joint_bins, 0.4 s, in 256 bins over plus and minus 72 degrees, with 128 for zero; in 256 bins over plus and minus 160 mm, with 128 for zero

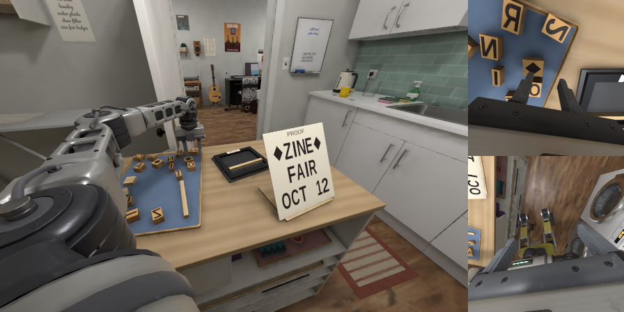R joints 164 32 -117 88 -31 110 -128, 300 -163 430, 0 0 -100, 0 -100 0, 110. L joints 91 78 -92 60 -89 89 41, 401 615 62, 0 -1 -100, 86 -51 1, 45. Torso joints 338. Base. Head 45 32. Camera 103 64 414, 60 60 -52, 71 -71 0

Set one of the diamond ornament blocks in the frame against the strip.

128 128 128 128 128 128 128 255 127 131 128 126 128 127 134 104 128 128 128 128 128 128
